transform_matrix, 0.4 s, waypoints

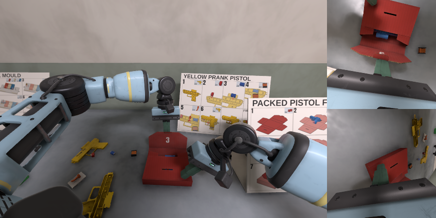R 442 87 844, -30 51 -81, -35 73 59, 0. L 553 212 865, -27 -22 -94, -45 89 -8, 0. Base. Camera 221 43 1229, 74 42 -53, 49 -87 0
right matrix: -0.890 -0.346 -0.297 0.442 -0.454 0.729 0.513 0.087 0.039 0.591 -0.806 0.844; gripper: 0.000
left matrix: -0.851 -0.453 -0.265 0.553 -0.406 0.888 -0.216 0.212 0.334 -0.076 -0.940 0.865; gripper: 0.000
base: 0.000 0.000 0.000

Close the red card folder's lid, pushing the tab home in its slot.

right matrix: -0.891 -0.344 -0.297 0.441 -0.452 0.740 0.499 0.086 0.048 0.578 -0.814 0.831
left matrix: -0.850 -0.453 -0.269 0.547 -0.405 0.888 -0.217 0.209 0.338 -0.075 -0.938 0.830
